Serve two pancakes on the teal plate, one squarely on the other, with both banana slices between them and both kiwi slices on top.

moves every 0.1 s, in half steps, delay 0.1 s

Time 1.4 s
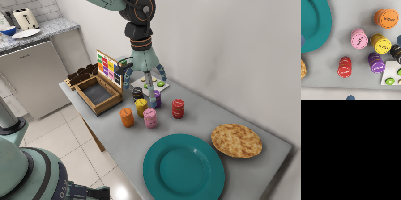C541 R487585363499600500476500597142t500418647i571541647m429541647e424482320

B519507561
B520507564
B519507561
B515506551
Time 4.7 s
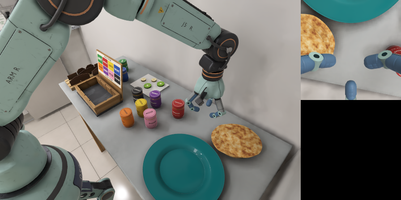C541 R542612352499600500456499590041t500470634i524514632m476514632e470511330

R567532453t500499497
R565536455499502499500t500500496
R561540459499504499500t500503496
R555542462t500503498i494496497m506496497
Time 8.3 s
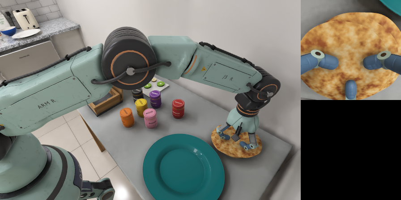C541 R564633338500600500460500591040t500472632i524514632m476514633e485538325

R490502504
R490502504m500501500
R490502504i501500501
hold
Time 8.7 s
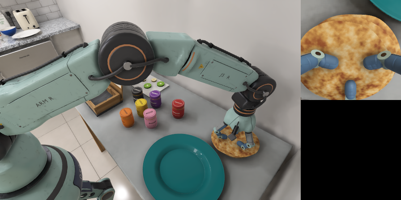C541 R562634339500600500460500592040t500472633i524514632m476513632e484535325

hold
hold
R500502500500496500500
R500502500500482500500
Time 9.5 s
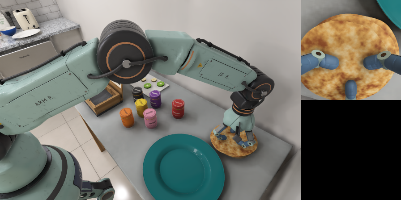C541 R561633339500600500437500578040t500473633i524515633m476514633e484534325

R501502499499462501500
R501504499500462500500
R501502499500464500500t500499500i502499500
R501502499500464500500
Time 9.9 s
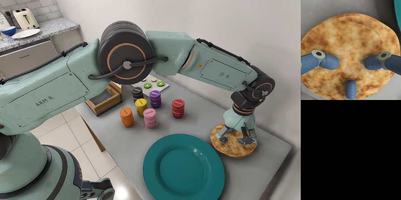C541 R561633339500600500421500561040t500473633i524516633m476514633e484535325

R501502499500462500500i502498500
R501502499500462500500
R501502499500464500500
R501502499500464500500
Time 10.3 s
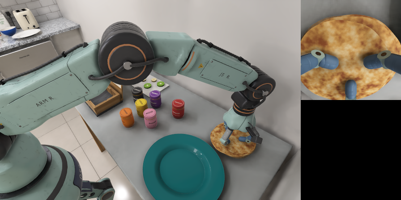C541 R562633339500600500407500537040t500472633i525514633m476514633e484535325

R501502499500468500500
R501500499500482500500m499502500
Ri500499500
hold
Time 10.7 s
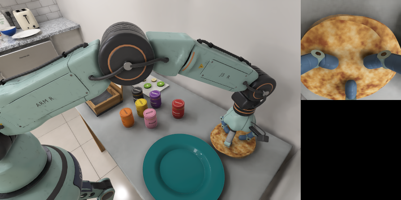C541 R562633339499600500402499520041t500472633i525514633m476515633e484535325

hold
Rm499500500
R500498500
R500494500
R500492500500508500500i499500500m500499500
R500494500499532499500i499501500m501499500
R500498500500558497500
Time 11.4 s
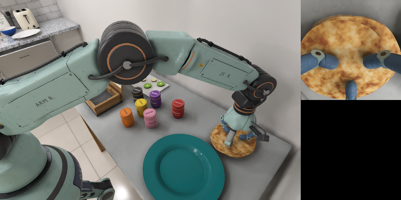C541 R562632339499600500402499522041t500472633i525513633m475515633e484535325

R500500500501582499500
R500500500501598501500
R500500500500604500500
R500502500500602500500
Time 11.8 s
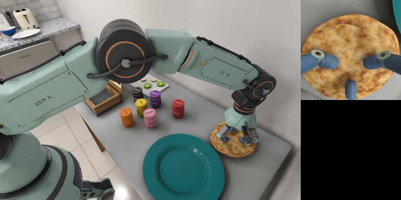C541 R562632339500600500437500578040t500472633i524514633m476514632e484534325

R500500500500604500500
R500500500500604500500
R500500500501604499500
R500500500501600499500
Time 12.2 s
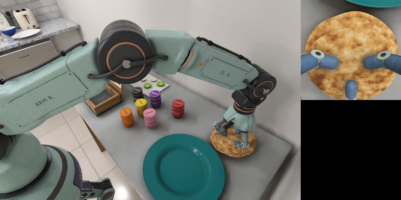C541 R562632339500600500510500599040t500472633i524514633m476514632e484534325

R500500500500584500500
R500502500500564500500
R500508500500534500500
R500510500
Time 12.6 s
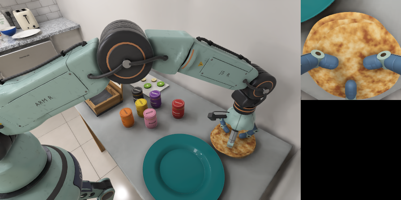C541 R562632339500600500562500578040t500472633i524514633m476514632e484535325

hold
hold
hold
R500502500500496500500
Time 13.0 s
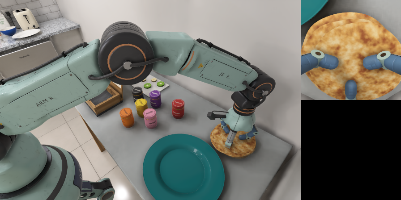C541 R562633339500600500563500578040t500472633i524514633m476514632e484535325

R500502500500484500500
R500502500500472500500i501500500
R500502500500466500500
R500502500500464500500
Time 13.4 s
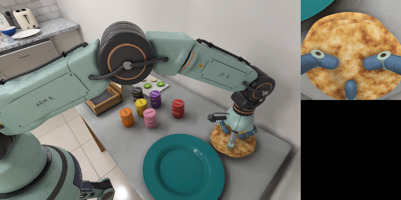C541 R562633339500600500551500586040t500472633i524514632m476514632e484535325

R500500500500464500500
R500502500500466500500
R500502500500466500500
R500502500500466500500
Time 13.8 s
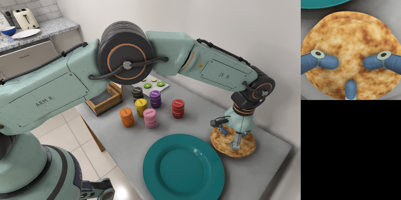C541 R562633339500600500523500597040t500472632i524514632m476514632e484535325

R500502500500466500500i501499501
R500502500500464500500
R500502500499464501500
R500502500499466501500
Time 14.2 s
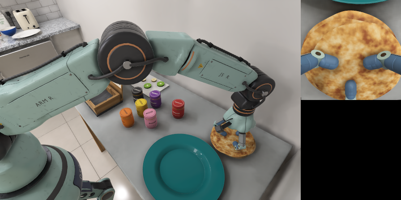C541 R562633339500600500500500600040t500472632i524514632m476514632e484535325

R500502500500466500500
R500502500500466500500i502499501
R499502499500466500500t500501501m500501501
R500502500500470500500
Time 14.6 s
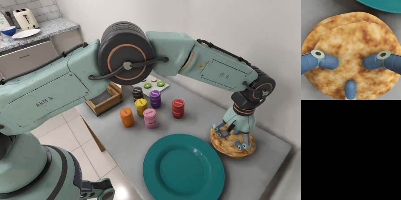C541 R562634339500600500471500596040t500472633i524514632m476514632e484535325

R500502500500484500500i502500501
hold
hold
R499488504497500500500t500499499m499501500
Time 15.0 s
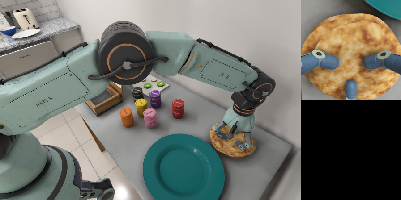C541 R562633339500600500464500593039t500473633i524514633m476514633e484535325

R496478510493500496500
R493480521483500491500i499500500
R490486533473500490500
R487490541467500487500m500499500
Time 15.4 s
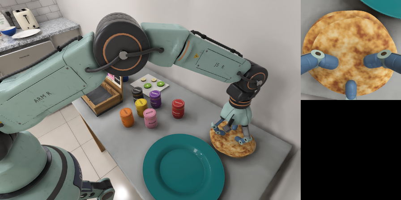C541 R560630342504600491464510593041t500472632i525514633m475515633e482531328

R486492542466498486500i499500499
R484494544465498487500
R484494544465500487500
R486494542466500486500
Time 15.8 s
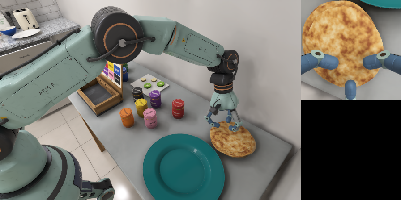C541 R557628351515592463466540585040t500472632i524514632m475514633e477532343

R486496537469500489500
R490496527477500491500
R496498518484500493500
R497500508
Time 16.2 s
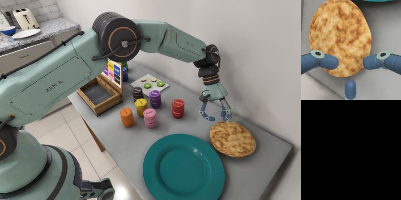C541 R555627357521582448470557577040t500472632i524514632m475514633e475536351

hold
hold
R499514499
R497528497
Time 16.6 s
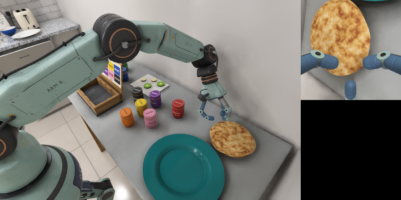C541 R555627357521582447470557576040t500472632i524514632m475514633e474537352

R499536499
R499534499
R501530496
R503526492
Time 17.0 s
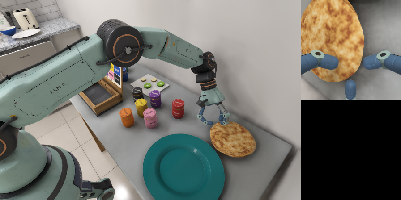C541 R555635357521582447470557576040t500472632i524514632m475514633e476541352

R504516490
R504506487
R504494490
R501488496t500500501
